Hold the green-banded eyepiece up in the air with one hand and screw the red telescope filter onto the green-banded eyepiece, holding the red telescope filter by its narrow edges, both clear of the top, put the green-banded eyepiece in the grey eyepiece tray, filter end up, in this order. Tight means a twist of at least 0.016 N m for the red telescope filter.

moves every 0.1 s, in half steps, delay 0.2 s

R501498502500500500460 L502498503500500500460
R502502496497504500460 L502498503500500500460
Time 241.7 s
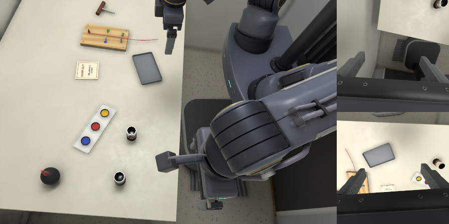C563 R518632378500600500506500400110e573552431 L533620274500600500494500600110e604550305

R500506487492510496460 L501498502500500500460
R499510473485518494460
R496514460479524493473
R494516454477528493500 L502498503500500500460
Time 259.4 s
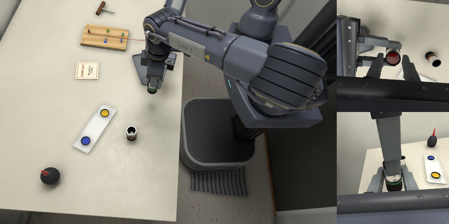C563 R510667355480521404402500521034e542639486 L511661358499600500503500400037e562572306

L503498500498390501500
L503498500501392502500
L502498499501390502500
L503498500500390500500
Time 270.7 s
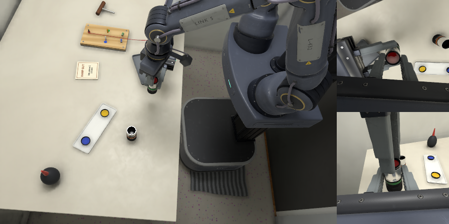C563 R510667356480521404402500521034e542639486 L511661358500600500453500412030e573555350

L502498499500582500500
L502498499500602500500
L502498499500604500500
L503498500500604500500e489504457
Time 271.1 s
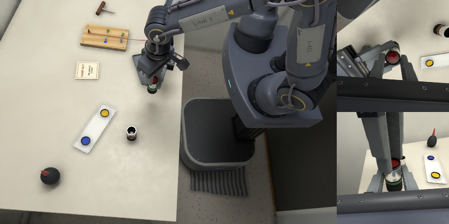C563 R510667356479521404402500521034e542639486 L511661358500600499428500431030e573555347

L503498500500604500500
L502498499502606499500
L502498499502606499500
L502498499500606500500
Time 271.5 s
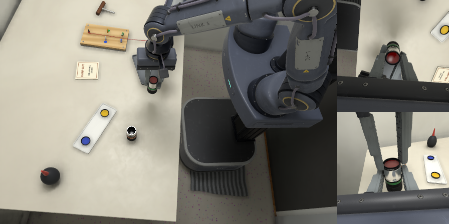C563 R510667356479521404402500521034e542639486 L511661358500600499400500500030e571556339

L503498500500606500500
L503498500500604500500
L502498499500606500500
L502498499499606498500
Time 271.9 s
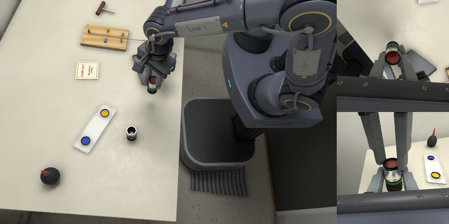C563 R510667355480521404402501521034e542639486 L511661358500600500429500570030e570557332

L502498499499604498500
L503498500500604500500
L503498500500604500500
L503498500500606500500
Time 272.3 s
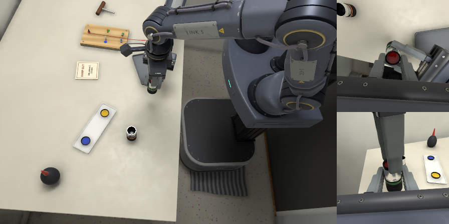C563 R510667355479521404402501521034e542639486 L511661358500600499500501600030e568559326

L500498500500604500500
L502498499500604500500
L503498500500606500500
L503498500499604498500
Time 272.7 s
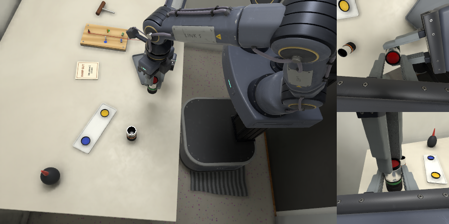C563 R510667356479521404402500521034e542639486 L511661358500600500576501565030e566562319

L503498500499606498500e486522473
L501498502500606500500
L502498499500604500500
L503498500500604500500
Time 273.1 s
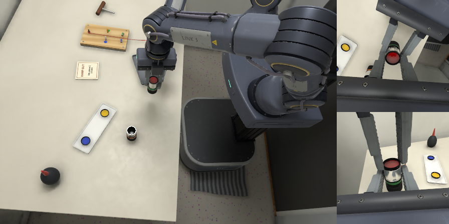C563 R510667356480521404402501521034e542639486 L511661358500600499600500501030e564565315

L503498500502604499500
L503498500502604499500
L503498500500606500500
L503498500500604500500
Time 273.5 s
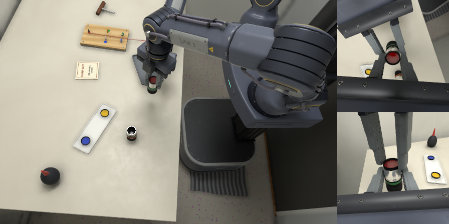C563 R510667356480521404402500521034e542639486 L511661358500600499573500432030e563568310

L503498500500600500507
L502498499500562500500
L502498499500522500500
hold
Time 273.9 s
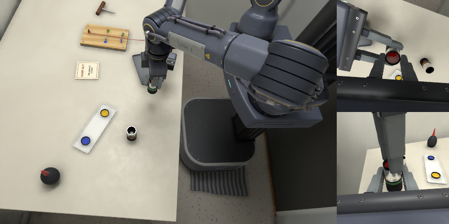C563 R510667355480521404402500521034e542639486 L511661358499600500505500400030e561572306

L503498500500492500500
L503500500500456500500
L501500502500418500500
L501498502500398500500e504486518
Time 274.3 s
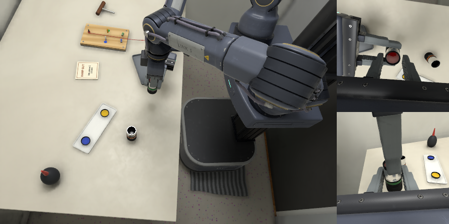C563 R510667355479521404402500521034e542639486 L511661358500600500501500400037e561572306

L503498500500396500500
L502498499500394500500
L503498500500394500500
L503498500498394501500
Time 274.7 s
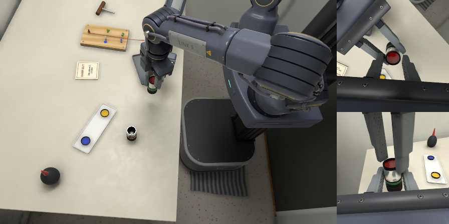C563 R510667355480521404402500521034e542639486 L511661358500600500561500421037e562569309

L503500500498396501500
L502498499501396502500
L502498499501394502500
L502498499500394500500
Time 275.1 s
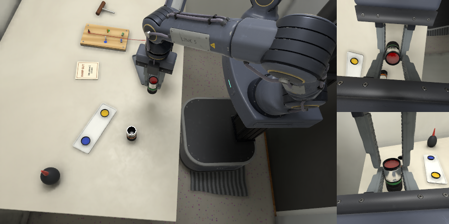C563 R510667355480521404402500521034e542639486 L511661358500600499599500486037e564565315

L501498502500394500500
L501498502500396500500
L503498500500394500500e505492519
L502498499501394502500
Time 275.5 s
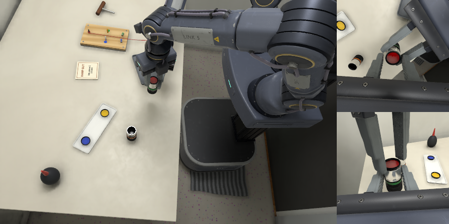C563 R510667355480521404402500521034e542639486 L511661358500600499580500560037e566562320

L502500499501396502500
L503500500500396500500
L503498500500394500500
L503498500500394500500
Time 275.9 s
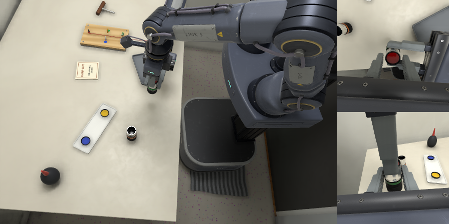C563 R510667355480521404402500521034e542639486 L511661358500600500514500599037e568560324

L502498499500396500500
L502500499500394500500
L503498500501394502500
L503498500500394503500
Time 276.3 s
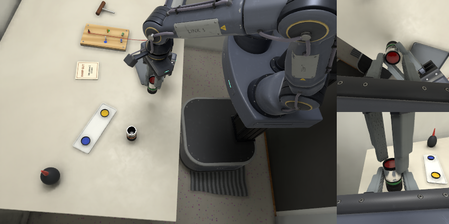C563 R510667355480521404402500521034e542639486 L511661358500600500441500581037e569558331

L502498499500394500500
L502500499500396500500
L502500499500394500500
L503498500500394500500
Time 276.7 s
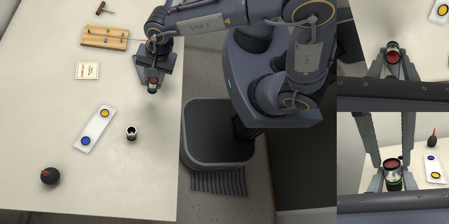C563 R510667355480521404402500521034e542639486 L511661358500600500401500515037e571556338

L503498500501396502500e505498529
L503498500500396503500
L502500499500402500500
L502498499500436500500
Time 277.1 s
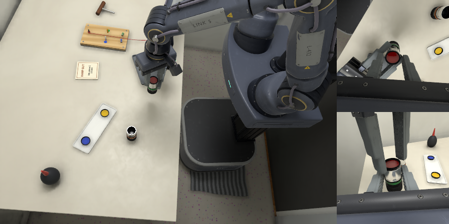C563 R510667356480521404402500521034e542639486 L511661358500600500419500441037e573555345

L502498499
hold
hold
hold
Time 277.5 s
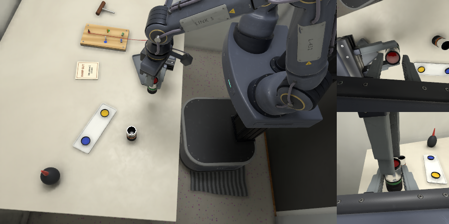C563 R510667356480521404402500521034e542639486 L511661358500600500455500411037e574555350

L503500500498500501497
hold
hold
hold
L502500499500500500497
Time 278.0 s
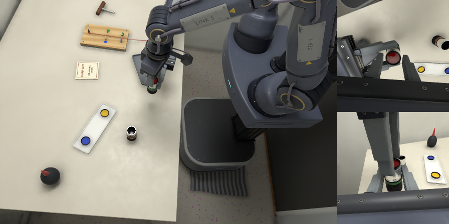C563 R510667356480521404402500521034e542639486 L511661359499600499455499411037e574555350

hold
L502498499500500500497
L502498499
L502498499500508500500
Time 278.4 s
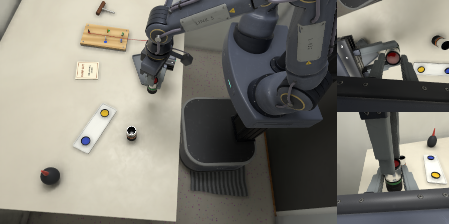C563 R510667356480521404402500521034e542639486 L511661358499600499455499411031e574555350

L502498499500544500500
L502498499499584498500
L502498499499602498500
L502498499502608499500
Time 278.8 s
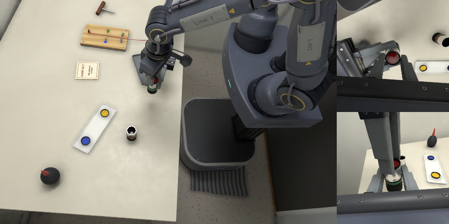C563 R510667356479521404402500521034e542639486 L511661358499600499437499422030e573555347

L503498500502608499500
L503498500500606500500
L503498500499606498500
L502498499499608498500
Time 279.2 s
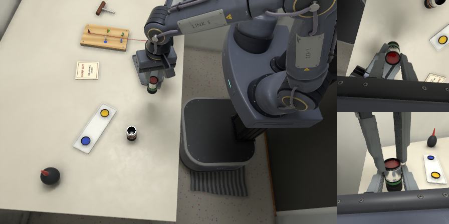C563 R510667355480521404402500521034e542639486 L511661358500600499402499481030e572556341

L502498499502604499500
L502498499502606499500
L503498500499606498500
L503498500499608498500
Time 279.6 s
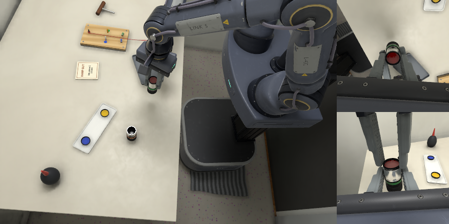C563 R510667356480521404402501521034e542639486 L511661358499600499417500556030e570557334

L503498500499608498500
L502498499500606500500
L502500499502606499500
L503500500500606497500
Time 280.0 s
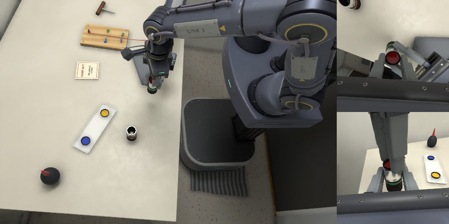C563 R510667356479521404402500521034e542639486 L511661358500600499483501598030e569558328

L503498500499608498500
L503498500500606500500
L503498500500608500500
L502498499499608498500
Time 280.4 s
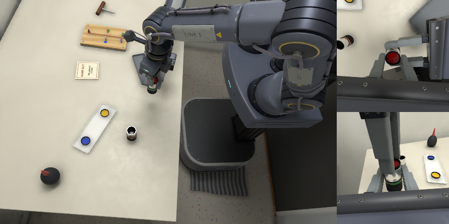C563 R510667355480521404402500521034e542639486 L511661358500600499557501582030e567561322

L503498500499608498500
L501500502500608500500
L503500500502606499500
L503498500500606497500
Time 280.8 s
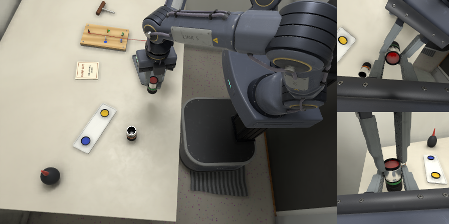C563 R510667355480521404402500521034e542639486 L511661358500600499599500516030e565564317

L502498499499608498500e488524471
L503498500500606500500
L502498499500596500500
L503498500500586500500
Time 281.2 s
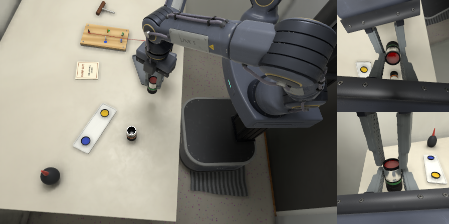C563 R510667356479521404402501521034e542639486 L511661358500600499581499441030e563568312

L501498502500570500500
L503498500499556498500
L503498500499544498500
L502500499500536500500
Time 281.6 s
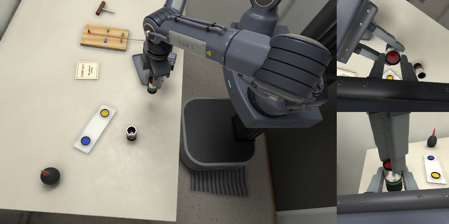C563 R510667355479521404402500521034e542639486 L511661358499600499529499404030e562571308

L500498500502528499500
L503498500502518499500
L503498500500510500500
hold
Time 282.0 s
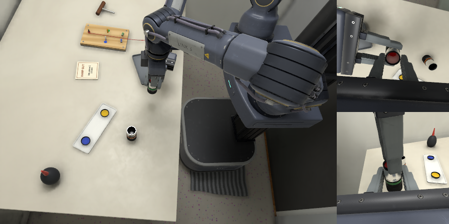C563 R510667355479521404402500521034e542639486 L511661358500600499502499400031e561572307

hold
L503500500500500500516
hold
hold
hold
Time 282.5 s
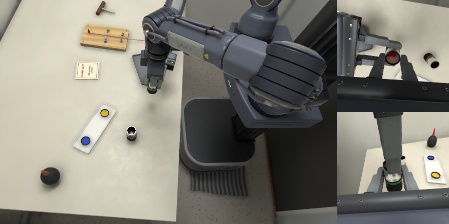C563 R510667355479521404402500521034e542639486 L511661358500600499498499400030e561573306

L500498500
hold
R501502512500502500500 L502488499
R499510531500508500500 L504472499
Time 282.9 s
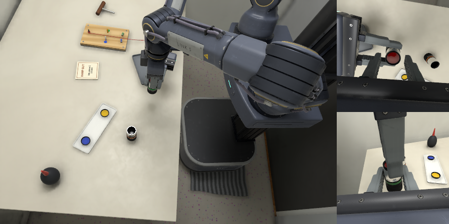C563 R510667355480521404402500521034e542639486 L511661358500600499498499400046e561573306

R496522559500514500500 L504454486500496500500
R494532583500520500500 L506442465500488500500
R493536592500524500500 L505446442500480500500
R493538595502524499500 L508456430500478500500
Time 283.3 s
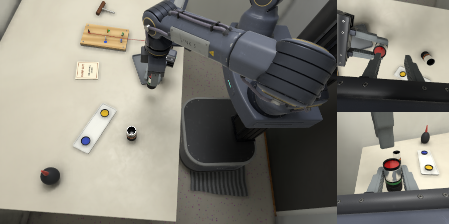C563 R509670364473521406404500528034e546640491 L511654356500600499500499400046e563570306

R493540579502520499500 L508470430500478500500
R496544554500514500500 L507478441500480500500
R498544532 L504482453500484500500
R500538513500502500500 L504486466500490500500
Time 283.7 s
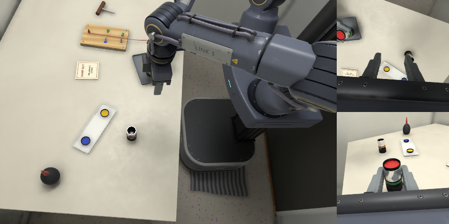C563 R508679383458522412410501543034e561647504 L512646342500600499516499401046e573565301

R501524502 L503490478500494500500
R500510500 L503496488
hold
R503498500
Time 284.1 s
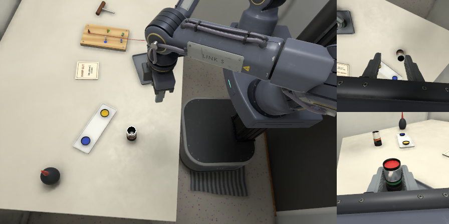C563 R507686385456522413411501545034e567656505 L512643336500600500523499403046e578563299

hold
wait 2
R502500499
R502502499
R502504499
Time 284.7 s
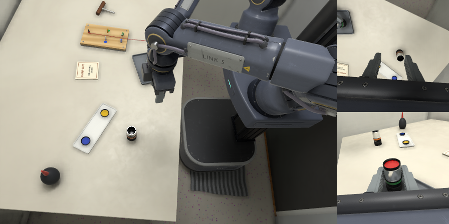C563 R507686385456522413411501545034e567656505 L512644336500600499523499403046e578563299

R503504500
R503504500
R502498499
hold
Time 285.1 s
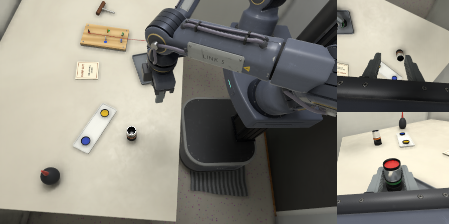C563 R507687385456521413411501545034e568657505 L512644336500600499523499403046e578563299

hold
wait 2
R501498502
R501498502500502500526
hold
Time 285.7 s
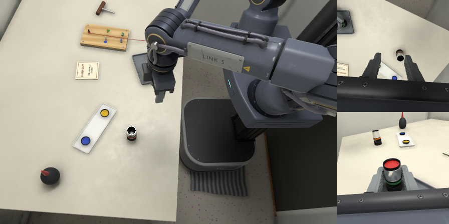C563 R507687385456522413411501545034e567657505 L512644336500600499523499403046e578563299

hold
hold
hold
hold
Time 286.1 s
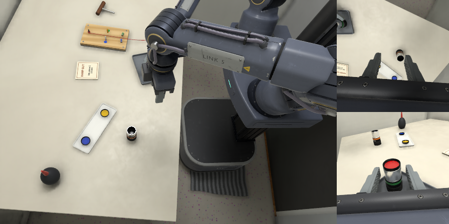C563 R507687385456522413411501546058e567657505 L512644336500600499523499403046e578563299

R506498508
R514494524
R522480541
R528458552
R525438551
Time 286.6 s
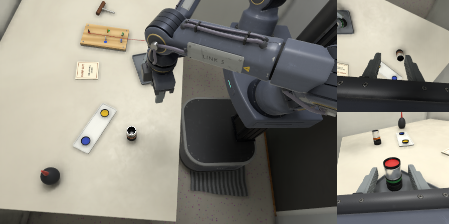C563 R509687388456522413411501546060e570656507 L512644336500600499523499403046e578563299

R521426540
R515424526
R510432520
R510446515
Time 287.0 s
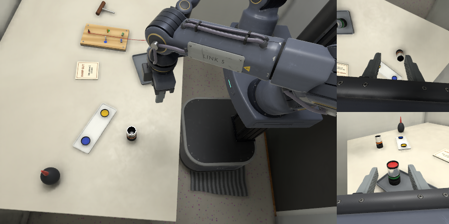C563 R514675398456522413411501546060e578645515 L513644336500600499523499403046e578563299

R509460511
R505474506
hold
R502496499
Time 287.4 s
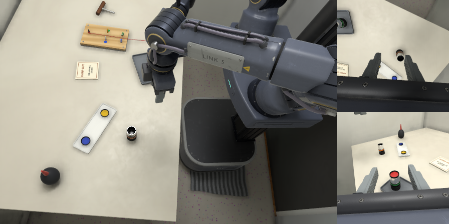C563 R516663402456522413411501546060e582633518 L512644336500600499523499403046e578563299

hold
hold
hold
hold
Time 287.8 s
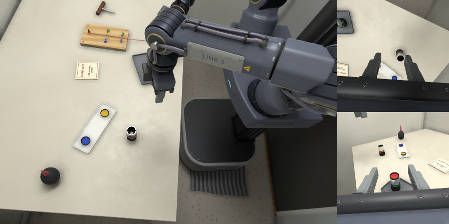C563 R515662402456522413411501546060e582632518 L512644336500600499523499403046e578563299

hold
hold
hold
hold
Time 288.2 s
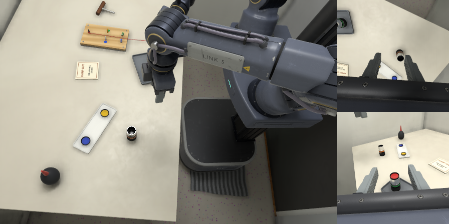C563 R515662402456522413411501546060e582633518 L512644336500600499523499403046e578563299

hold
hold
hold
hold
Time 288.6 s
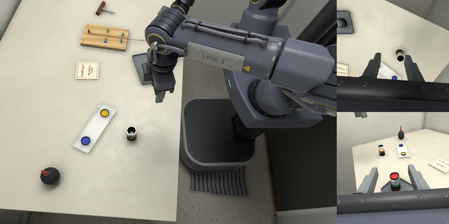C563 R515662402456522413411501546060e582633518 L512644336500600499523499403046e578563299

done
